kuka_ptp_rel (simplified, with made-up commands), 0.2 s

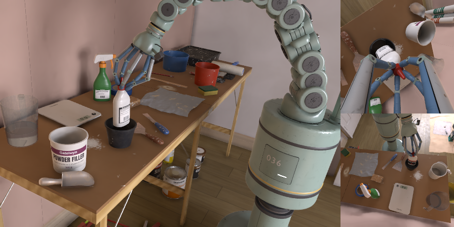R joints 56 12 -5 16 14 18 20, 468 -477 227, 34 -29 -90, 21 -90 37, 22, tips 0 -16 190, 17 -6 191, 10 14 190, -11 15 192, -15 -5 190. Torso joints 43. Camera 1163 252 604, -73 -54 -42, -63 77 11

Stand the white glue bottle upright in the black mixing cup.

PTP_REL {A1 1.94, A2 -0.06, A3 -2.09, A4 1.70, A5 5.56, A6 -2.42, A7 -3.31}
GRIP(19.8)
SET_thumb({thumb_x 0.0, thumb_y -0.8, thumb_z 1.0})
SET_middle({middle_x 1.0, middle_y 0.0, middle_z -0.4})
SET_little({little_x 0.0, little_y 0.0, little_z 1.0})
